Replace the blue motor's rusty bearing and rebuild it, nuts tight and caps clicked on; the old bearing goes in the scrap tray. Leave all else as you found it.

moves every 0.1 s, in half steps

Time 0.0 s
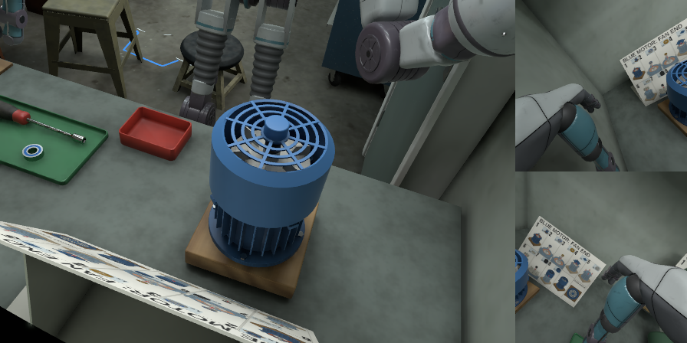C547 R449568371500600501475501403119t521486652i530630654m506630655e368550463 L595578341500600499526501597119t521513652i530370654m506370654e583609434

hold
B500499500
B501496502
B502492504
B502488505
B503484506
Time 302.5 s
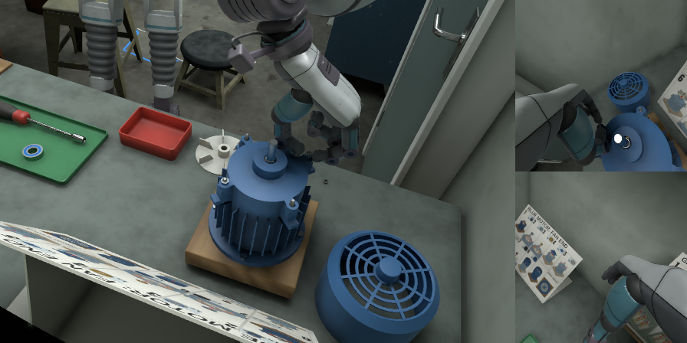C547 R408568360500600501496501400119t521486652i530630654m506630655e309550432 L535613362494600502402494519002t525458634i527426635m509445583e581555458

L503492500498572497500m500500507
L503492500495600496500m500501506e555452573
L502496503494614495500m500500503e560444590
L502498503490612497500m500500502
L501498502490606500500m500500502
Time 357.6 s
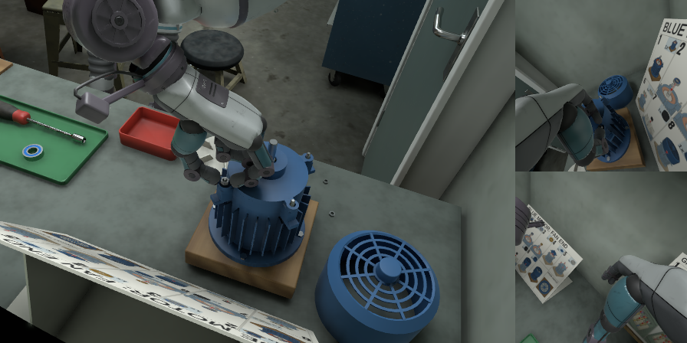C547 R408568360500600501496501400119t521486652i530630654m506630655e309550432 L505613347508600500400508503002t524458633i526425636m509445583e553530423

L500500500500504500500m500500507
L500500500500514500500i500500499m500500506
L503496500500544503500m500500505
L504492502502580506500e568470550
L507492503503602508500m500500502e589464572
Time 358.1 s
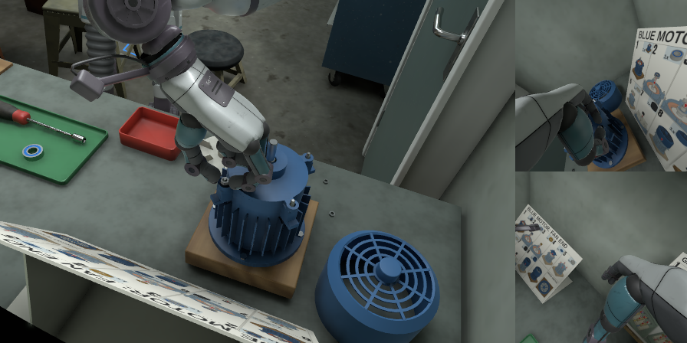C547 R408568360500600501496501400119t521486652i530630654m506630655e309550432 L505613346506600499407506535002t524458633i527425635m509445592e560526428

L507496503504612509500e595472587
L506498501504612509500
L504500499506606508500e572486583
L503500498506594508500
L502498499505580506500
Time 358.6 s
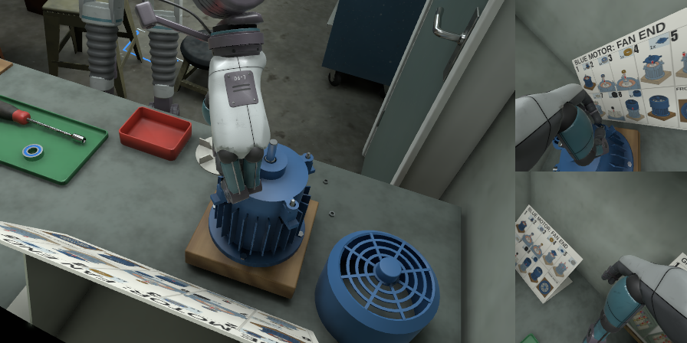C547 R408567360500600500496500400119t521486652i530630654m506630655e309550432 L506612346501600503477498597002t524458633i527425635m509445593e579521447

L502502499505572504500e524480530
L500498497505568504500
L500498497505562504500e507480510
L503500498502558503500
L500502497502556503500
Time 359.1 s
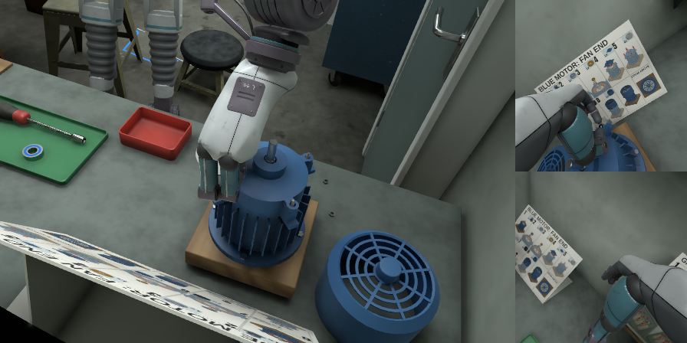C547 R408568360500600500496500400119t521486652i530630654m506630655e309550432 L506612346504600506538493592002t524458633i527425635m509445593e582517451

L500506500504548502500
L499504498501538502500
L500504497501522502500e496502495
hold
Lt497501500
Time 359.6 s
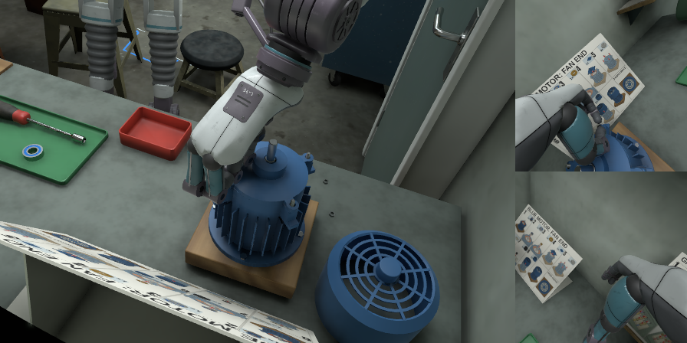C547 R408568360500600501496501400119t521486652i530630654m506630655e309550432 L506613346505600506562492578001t526457633i527425635m509445593e581518449

hold
Lt497499500i500501500
Lt498496500i501505500
hold
L504502499t499497501i501505501
Lt499501501i499499500
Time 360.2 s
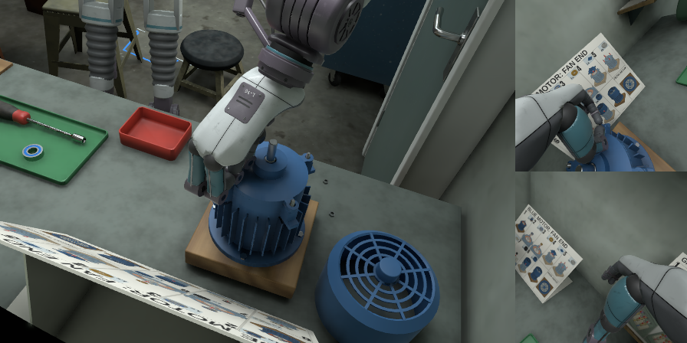C547 R408568360500600501496501400119t521486652i530630654m506630655e309550432 L506613346505600506562492578000t525453633i527428636m509445593e581518449

Lt499499499i500503498m500500499
Lt500496497i501506496m500501496
Lt501494496i502509495
Lm500500496
Lt500493497m500500496
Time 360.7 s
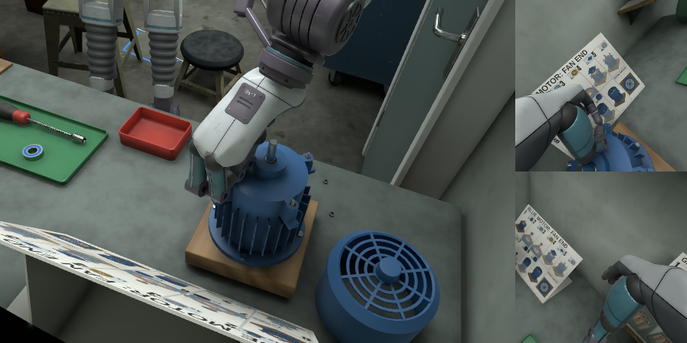C547 R408568360500600501496501400119t521486652i530630654m506630655e309550432 L506613346505600506562492578000t525453633i527428636m509446588e581518449

L502502503500498500500m500500496
L502502503500494500500m500500496
L502502503500486500500
L504502502498468501500m500500496e507502510
L504502502498452501500
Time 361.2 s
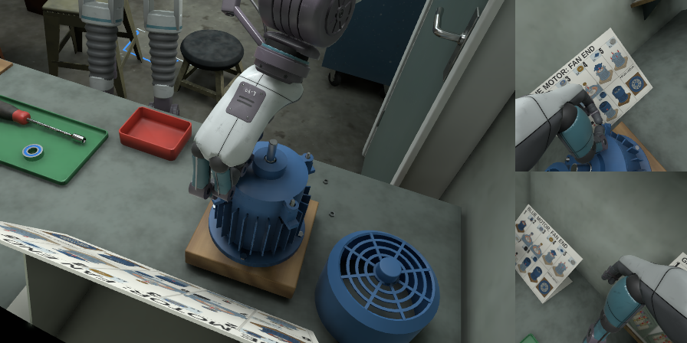C547 R408568360500600501496501400119t521486652i530630654m506630655e309550432 L506613346503600506548493587000t525453633i527428636m509446582e582517450

L504502502498446501500i501509496m500500496
L504502502496442501500
L504502502494438499500m500499498
L502502503494434499500
L501502502494430499500e485510479
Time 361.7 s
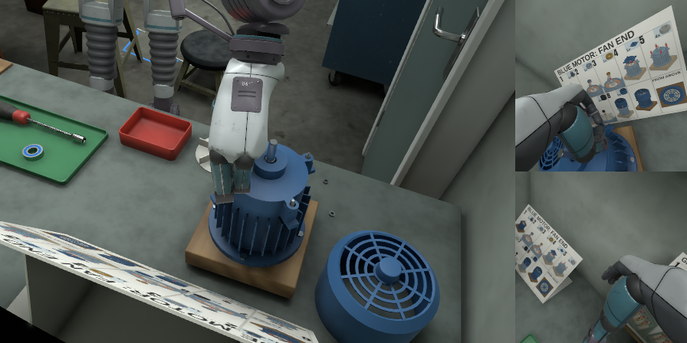C547 R408568360500600501496501400119t521486652i530630654m506630655e309550432 L506613347499600504493496600000t525453633i527428636m509445579e582520450

L501504502493422497500
L498504501492410496500e456510446
L498504501493400493500
L496502498494390492500e417516412
L493504497497390490500
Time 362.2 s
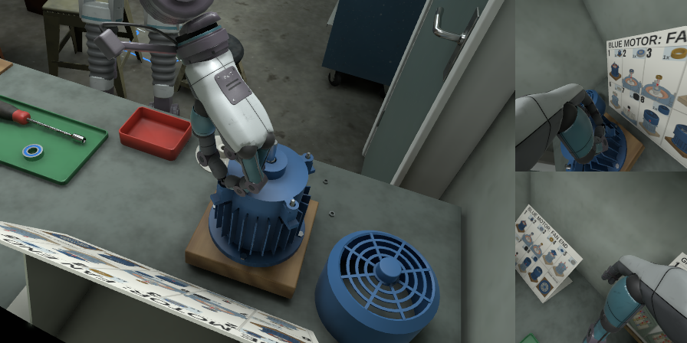C547 R408568361500600501496501400119t521486652i530630654m506630655e309550432 L506613347501600497417503556000t524454634i527430635m509445579e569523436

L495504496499402488500e412524423
L495504496501422492500
L496502495501444494500
L498502497502466496500t503492495m500499500
L499502496502484496500
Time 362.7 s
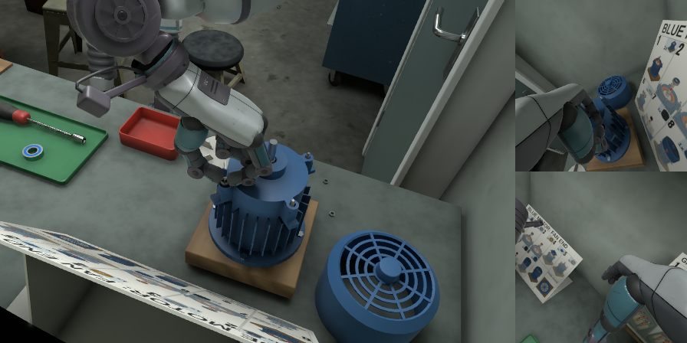C547 R408568360500600501496501400119t521486652i530630654m506630655e309550432 L505613347507600499400507504000t523454633i527430636m509444579e554529423

hold
hold
Lt502495498i501504498
Lt500499500i500501500
L499502496501500502500t500501500i500499500
hold
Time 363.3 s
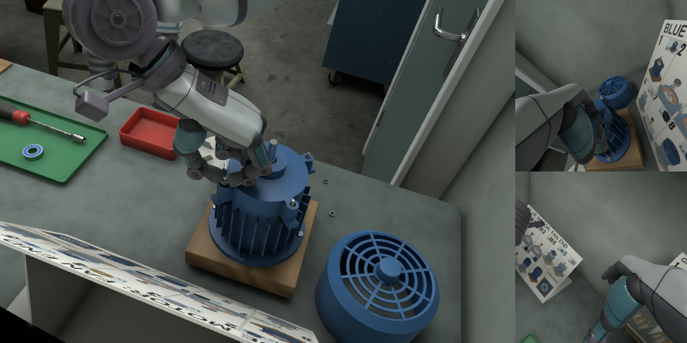C547 R408568360500600501496501400119t521486652i530630654m506630655e309550432 L505613347508600499400508503000t523454633i527429636m509444579e553529422

Lt500502500i500499500
Lt500502500i500498500
Lt500503500i499497500m500500501
Lt501502500m500501506
Lm500500507
